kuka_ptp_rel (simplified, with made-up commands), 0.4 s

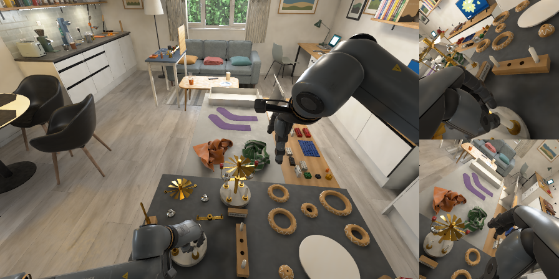R joints 66 57 -36 110 -121 96 -126, 538 -91 485, 0 0 -100, 100 0 0, 96, tips 17 -13 122, 29 106 123, 6 107 125, -18 107 121. L joints 5 60 -59 123 7 -36 39, 402 118 113, 6 -4 -100, -76 64 -8, 9, tips 18 -36 123, 25 -62 124, 6 -61 125, -14 -42 57. Torso joints 844. Base. Camera 135 15 791, 78 14 -62, 17 -98 0

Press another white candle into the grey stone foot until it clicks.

R: PTP_REL {A1 -0.18, A2 0.10, A3 0.02, A4 0.05, A5 -0.02, A6 -0.16, A7 -0.04}
L: PTP_REL {A1 4.11, A2 -7.54, A3 -3.28, A4 1.81, A5 -2.40, A6 -9.91, A7 1.60}
L: GRIP(29.2)
L: SET_thumb({thumb_x -1.0, thumb_y 7.1, thumb_z 0.0})
L: SET_index({index_x 0.5, index_y -3.7, index_z -0.2})
L: SET_middle({middle_x 0.0, middle_y -5.3, middle_z -1.0})
L: SET_ring({ring_x 0.2, ring_y 1.0, ring_z 7.2})
SET_torso({t1 0.8})
SET_base({forward 0.0, left 0.0, turn_left 0.05})
